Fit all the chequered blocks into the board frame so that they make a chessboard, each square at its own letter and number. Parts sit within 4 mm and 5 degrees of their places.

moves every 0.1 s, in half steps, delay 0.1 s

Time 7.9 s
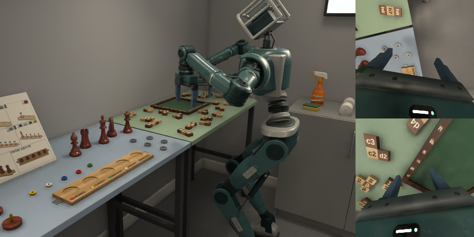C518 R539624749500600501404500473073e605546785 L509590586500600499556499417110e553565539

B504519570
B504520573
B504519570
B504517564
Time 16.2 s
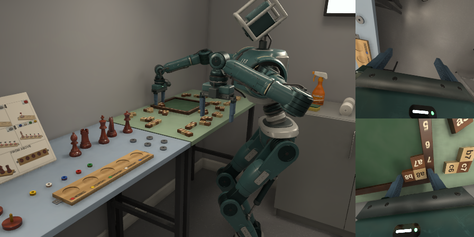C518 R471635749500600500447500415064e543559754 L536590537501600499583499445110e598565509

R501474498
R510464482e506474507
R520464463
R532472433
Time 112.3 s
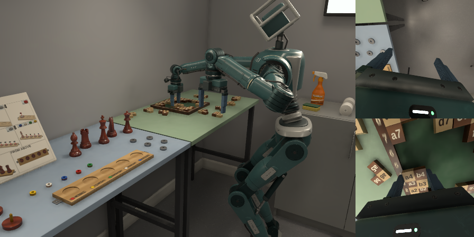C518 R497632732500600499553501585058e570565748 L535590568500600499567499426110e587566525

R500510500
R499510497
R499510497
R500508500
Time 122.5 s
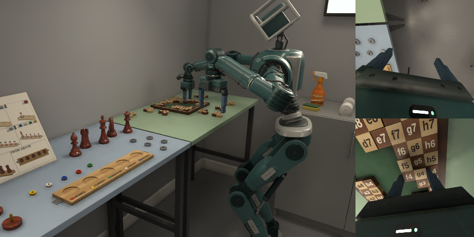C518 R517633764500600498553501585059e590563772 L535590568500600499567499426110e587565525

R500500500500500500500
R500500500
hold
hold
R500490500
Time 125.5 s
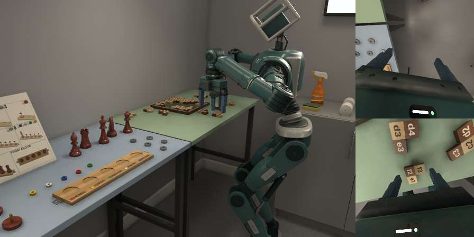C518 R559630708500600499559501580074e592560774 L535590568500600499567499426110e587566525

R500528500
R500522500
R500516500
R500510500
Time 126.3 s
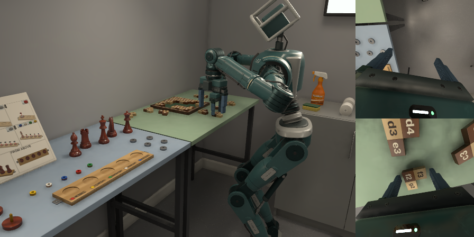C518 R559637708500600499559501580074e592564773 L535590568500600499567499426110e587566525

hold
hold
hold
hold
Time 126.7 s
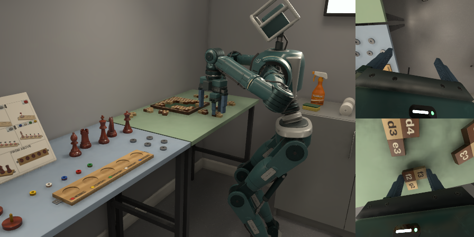C518 R559637708500600499559501580058e592564773 L535590568500600499567499426110e587566525

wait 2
R500490500
R499478502500498500500
R490468513500486500500e510478508
R479464530500470500500e517472511
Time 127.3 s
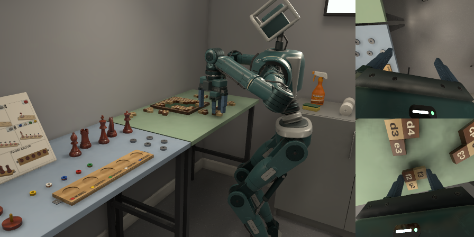C518 R559634708500600499558501582058e592562774 L535590568500600499567499426110e587566525

R461464551500450500500e522476514
R449468570500432500500e526480515
R443476578500422500500 Le497506501
R442486580500418500500
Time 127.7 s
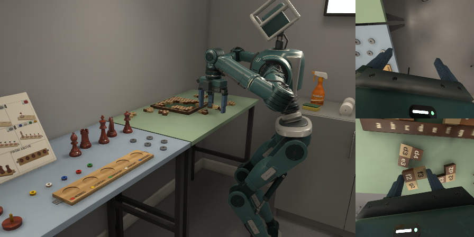C518 R549627720500600499520501598058e597557776 L535590568500600499567499426110e587565525

R442494582500416500500
R441498584500416500500
R442504582501418503500
R443504578501420503500
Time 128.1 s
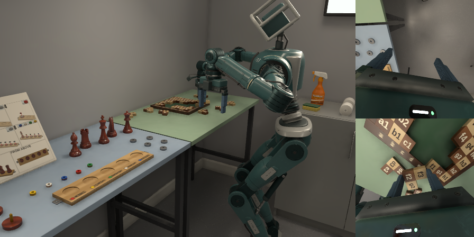C518 R537626739501600499458501591058e599557778 L535590568500600499567499426110e587566525

R449506570502428501500
R455508561502436501500e482504490
R469508543500454500500e486500492 Le503492499
R484506523500474500500 Le497504501
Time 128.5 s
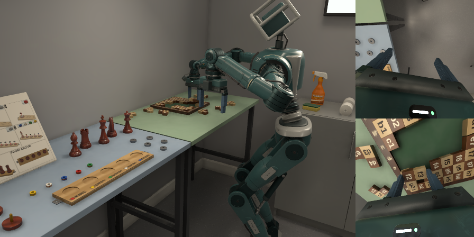C518 R526627753501600499420501560058e597559776 L535590568500600499567499426110e587566525

R494506510502490501500
R497506501
R500508500
R500506500
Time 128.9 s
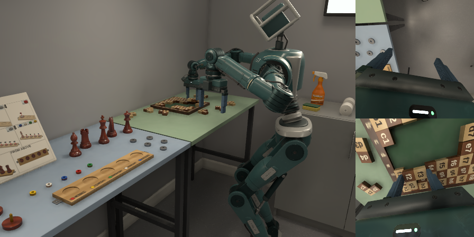C518 R525629755501600500416500553058e595559776 L535590568500600499567499426110e587566525

hold
R501500498500498500500
hold
R500500500
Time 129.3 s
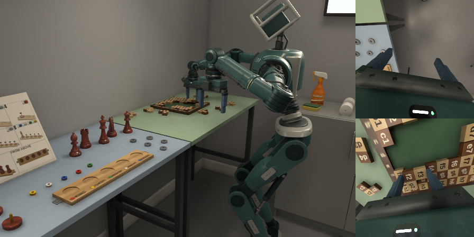C518 R525629755501600500415500553058e595560776 L535590568500600499567499426110e587566525

hold
R498504499
R498506499499500502500
R498508499
R500506500
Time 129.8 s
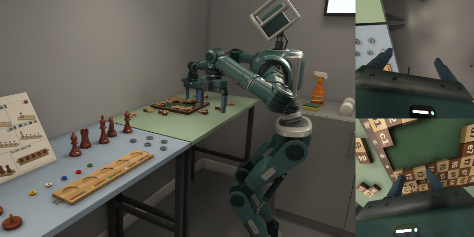C518 R524630755500600500415500553058e595560776 L535590568500600499567499426110e587566525

R500506500
R500506500
R502508501
R504508502
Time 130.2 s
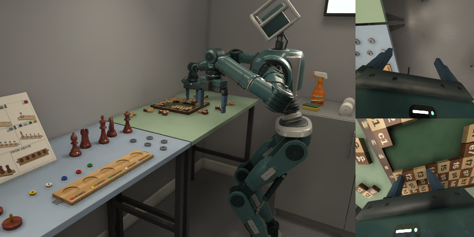C518 R524632755500600500415500553058e595561776 L535590568500600499567499426110e587566525

R504508502
R503508499
hold
hold
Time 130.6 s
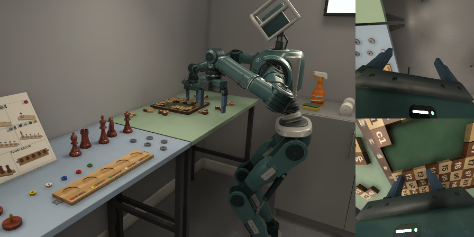C518 R525633755499600500415500553058e596561776 L535590568500600499567499426110e587566525

R501502498
R500500500500500500510
R500498500500500500506
hold
R500500500
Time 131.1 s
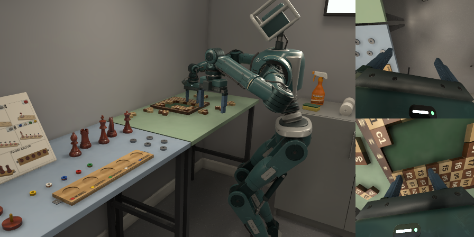C518 R525633755499600500415500553064e596561776 L535590568500600499567499426110e587566525

hold
hold
R500480500
R501462503500502500500
R506462518500514500500
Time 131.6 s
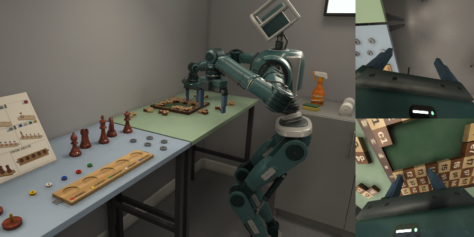C518 R525630755499600500415500553064e596561776 L535590568500600499567499426110e587566525

R510474539500530500500
R516488565500552500500
R522496587500570500479
R526500598500578500500
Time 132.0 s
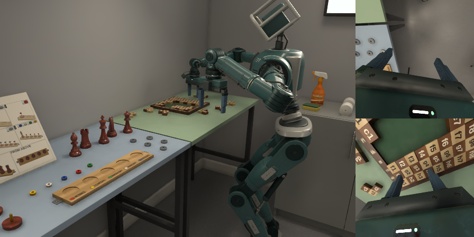C518 R528626766499600500435500576064e600559778 L535590568500600499567499426110e587566525

R529500601500582500500
R529500601500582500500
R527500605501584498500
R526504602501582498500
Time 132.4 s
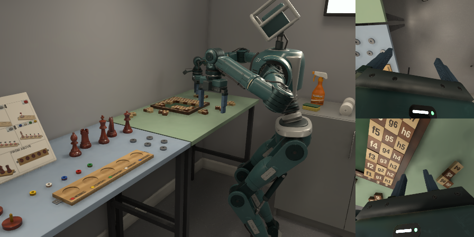C518 R534626788500600500491500600043e608560782 L535590568500600499567499426110e587566525

R526506598500580500500e507502503
R525508591500572500500e497502501
R521508578500562500500e491504496
R513508551502542501500
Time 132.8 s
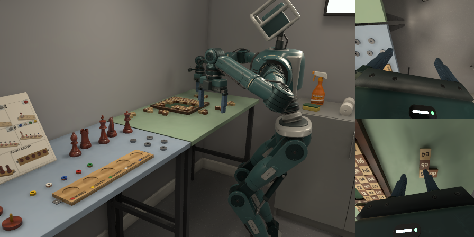C518 R539627809501600499547501588043e608560782 L535590568500600499567499426110e587566525

R507506529502524501500
R503506512
R500506504
hold
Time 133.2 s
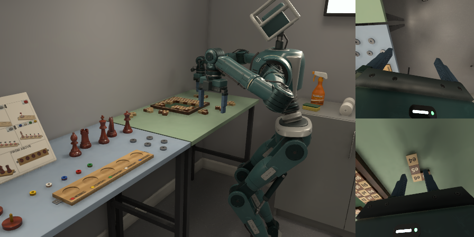C518 R541629815500600499561501579043e607561782 L535590568500600499567499426110e587566525

R500502500
hold
hold
R501508498
R501516498500502500500
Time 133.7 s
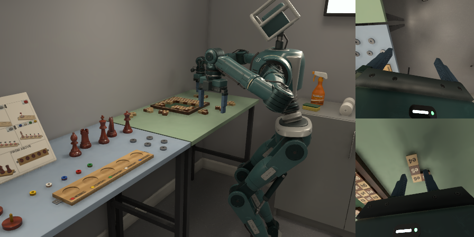C518 R541629815500600499560501580043e607562782 L535590568500600499567499426110e587566525

R500524500
R500526500
R501526498
R501522498
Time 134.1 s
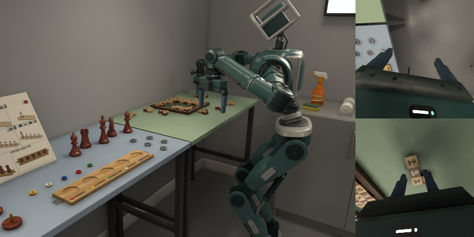C518 R541634815500600499561500579043e607564781 L535590568500600499567499426110e587566525

R500516500
R498510499
R498504499
hold
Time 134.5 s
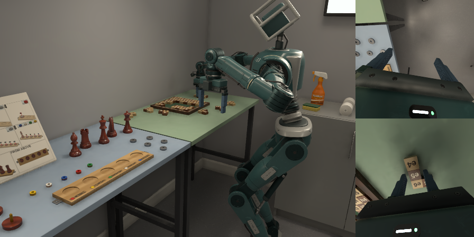C518 R541638814500600499561501579043e606565781 L535590568500600499567499426110e587566525

R500500500500500500474
hold
hold
hold
hold
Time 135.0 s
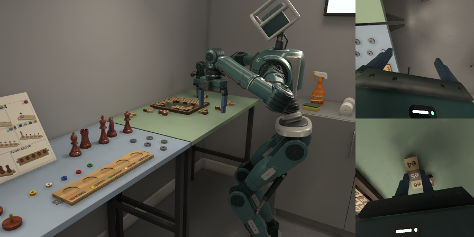C518 R541638814500600499561501579029e606565781 L535590568500600499567499426110e587566525

hold
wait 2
R500490500
R500478500500498500500
R495468491500484500500
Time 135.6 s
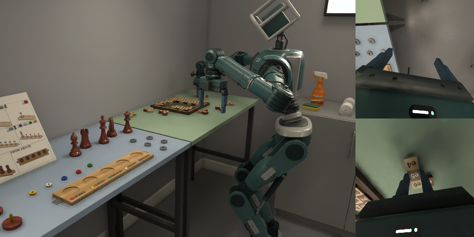C518 R541635814500600499561501579028e606564781 L535590568500600499567499426110e587566525

R487464479500466500500
R477464467501444498500
R469468455501424498500
R464476446500412500500
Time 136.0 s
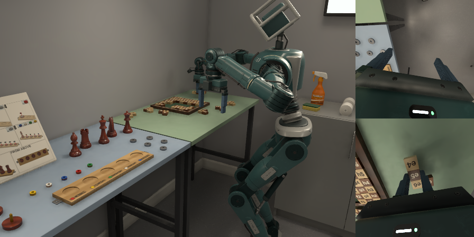C518 R537629809501600500532500595028e606562781 L535590568500600499567499426110e587566525

R464486446498410499500
R466494447498410499500
R465500444500410500500
R464500446500408500500
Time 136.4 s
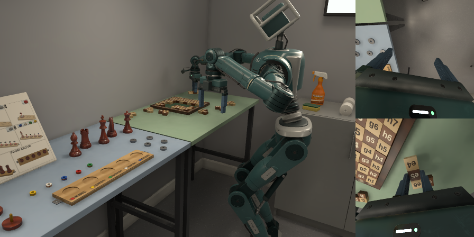C518 R530626797501600500466500594028e602561779 L535590568500600499567499426110e587566525

R464500446500408500500e473496487
R466500447500410500500e472496484
R464500446500410500500e471498481
R462500445500408500500e467500480
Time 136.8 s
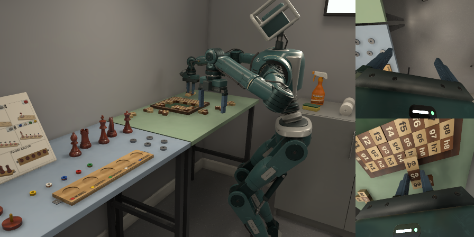C518 R522626785500600500413500550028e596560776 L535590568500600499567499426110e587566525

R464500446500408500500
R464500446498408499500
R464500446500410500500
R464502446500408500500
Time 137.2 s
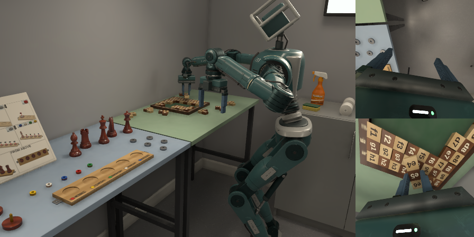C518 R514626773500600500401500483028e589561771 L535590568500600499567499426110e587566525

R466504447500408500500
R468506452500418500500
R471506460500432500500
R481506473500452500500
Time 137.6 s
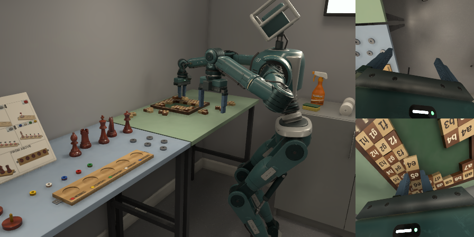C518 R507627762500600500432500427028e582562765 L535590568500600499567499426110e587566525

R491506485500474500500
R496506494499488502500
R498508499
R500508500500500500500
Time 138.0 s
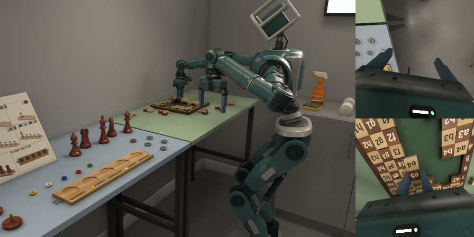C518 R505628759499600500446499416028e579563762 L535590568500600499567499426110e587566525

hold
R500502500
hold
hold
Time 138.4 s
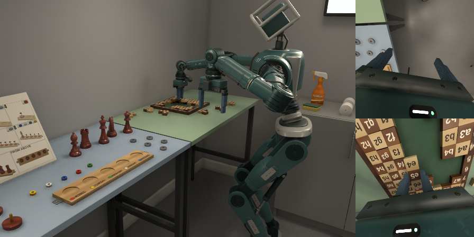C518 R505630759499600500446500416028e579564762 L535590568500600499567499426110e587566525

hold
R500500500
R500504500
R500506500
R500506500
R500506500
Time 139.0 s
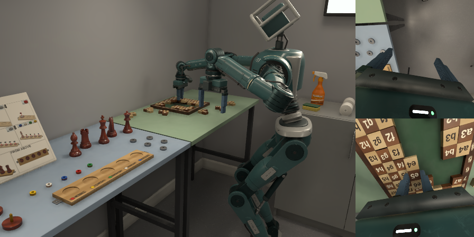C518 R505630759499600500446499416028e579564762 L535590568500600499567499426110e587566525

R500506500
R500506500
R499506502
R501508503
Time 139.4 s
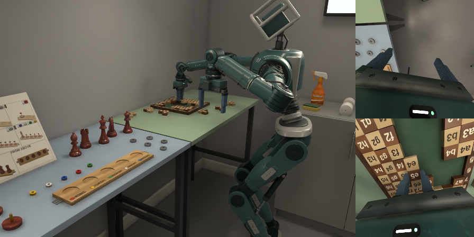C518 R504632759499600500446499416028e579565762 L535590568500600499567499426110e587566525

R499508502
R500508500
hold
R500502500
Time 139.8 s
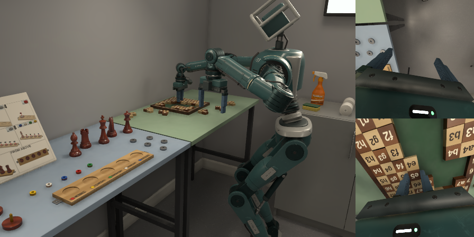C518 R505634759499600500446499416028e579566761 L535590568500600499567499426110e587566525

hold
R500502500500500500510
R500502500500500500506
R500500500
hold
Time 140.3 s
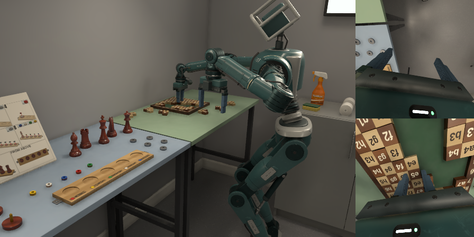C518 R505634759499600500446499416036e579566761 L535590568500600499567499426110e587566525

hold
hold
R500486500
R504470506500504500500
R523460529501528498500
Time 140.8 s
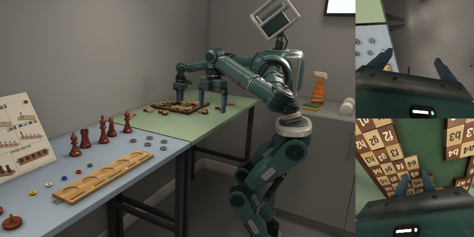C518 R504633759499600500446500416034e579565762 L535590568500600499567499426110e587566525

R540460554501550498509
R541470556500550500500
R530482541500538500500
R516492520500520500500
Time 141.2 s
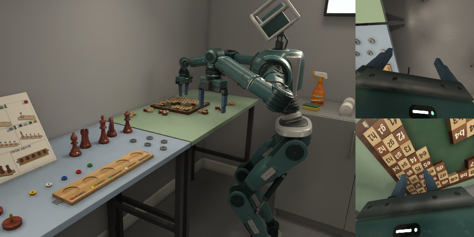C518 R511625768500600500424500435043e586561769 L535590568500600499567499426110e587566525

R506498507
hold
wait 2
B501500501
B505504507
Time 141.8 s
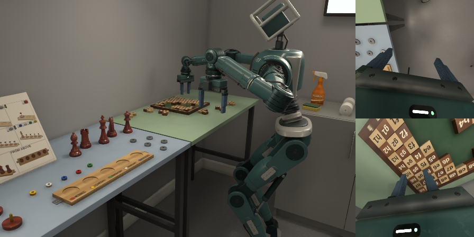C518 R513624771500600500419500441043e588561770 L535590568500600499567499426110e587566525

B512512519
B520521533
B526527543
B529530548
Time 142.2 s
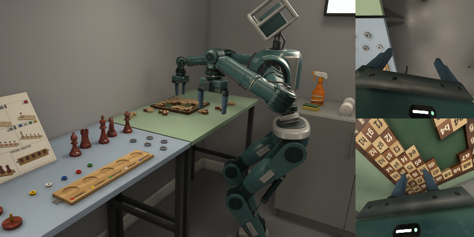C518 R501624762500600500422500437043e576561765 L534589560500600499571499430110e588566520

B530531550
B529530549
B525525541
B519519530
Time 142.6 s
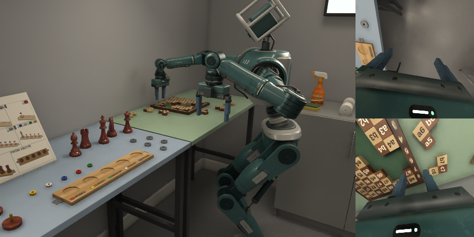C518 R470624731500600501433500426043e543561746 L532590537501600500581499441110e592566506

B510511517
hold
hold
hold
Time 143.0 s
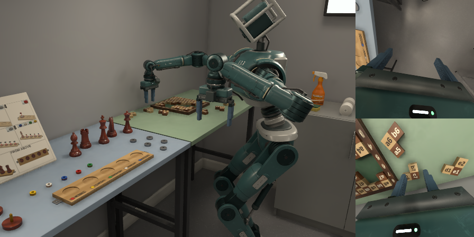C518 R458624717500600501437501422043e531561737 L532590527501600500584499446110e594566500

hold
hold
hold
hold
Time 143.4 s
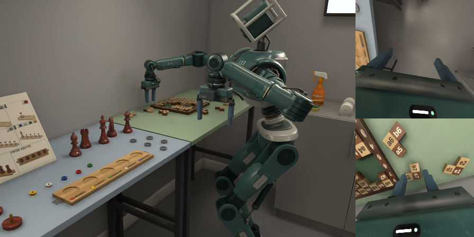C518 R459624718500600500437500422043e531561737 L533590528501600499584499446110e594566500

R497510501
R497518503500502500500
R497522503
R497520501
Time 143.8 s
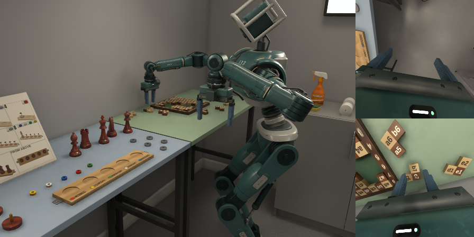C518 R458626719500600500436500423043e531562737 L533590528501600499584499446110e594566500

R499514502
R500508500
R500504500
hold
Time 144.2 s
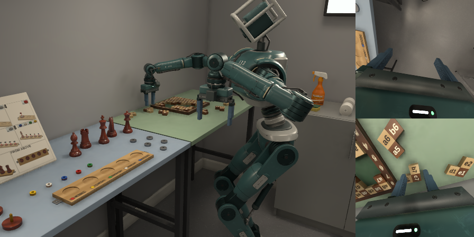C518 R458629719500600500436500423043e531563736 L533590528501600499584499446110e594566500

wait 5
R501500503
hold
R500500500
hold
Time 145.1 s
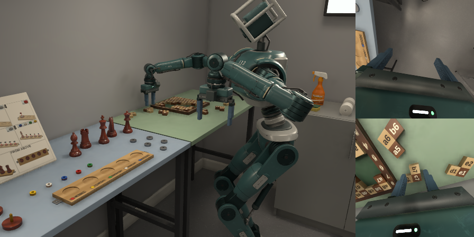C518 R458629719500600500436500423043e531563736 L533590528501600499584499446110e594566500

R500504500
R502512501
R502520501498500499500
R501526503
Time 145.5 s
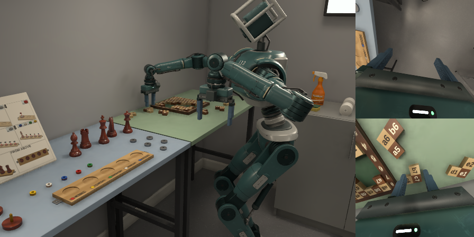C518 R458631719500600500436500423043e531564736 L533590527501600499584499446110e594566500

R500526500
R500524500
R500520500
R500512500
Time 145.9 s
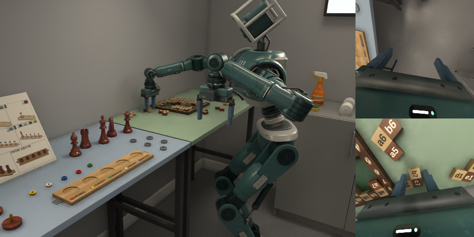C518 R458636719500600500436500423043e530566736 L533590527501600499584499446110e594566500

R500506500
hold
hold
R500500500500500500474
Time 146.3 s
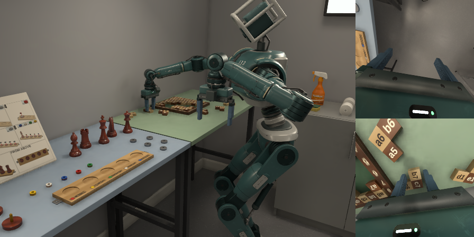C518 R458637719500600500436500423043e530567735 L533590527501600499584499446110e594566500

hold
hold
hold
hold
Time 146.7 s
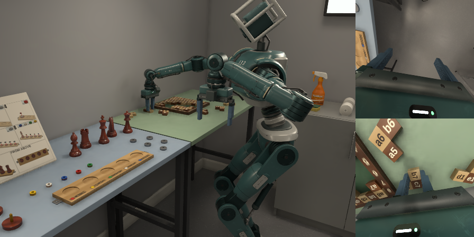C518 R458637719500600500436500423029e530567735 L533590527501600499584499446110e594566500

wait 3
R500490500
R501480503500504500500
R508468512500516500500
R519464523500532500500
